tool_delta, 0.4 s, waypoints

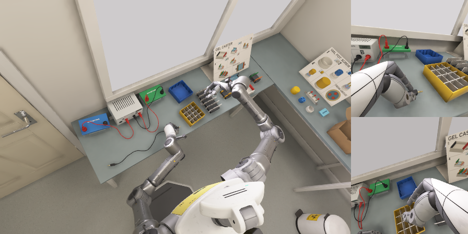R 392 1007 641, -59 70 -40, -13 41 90, 10, tips 16 32 134, 16 69 135, 7 47 80, -11 43 71. L 233 1213 481, 52 77 37, 58 0 -82, 0, tips 16 -37 134, 18 -60 135, 7 -47 71, -11 -45 62. Base. Camera 2029, 17 89 42, 98 -18 0

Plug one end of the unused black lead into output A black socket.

R500500500500500500499t500500500i500500500m500500500r500500500 L481468428513509467500t505463482i508536479m500499497r500498498 B500500500
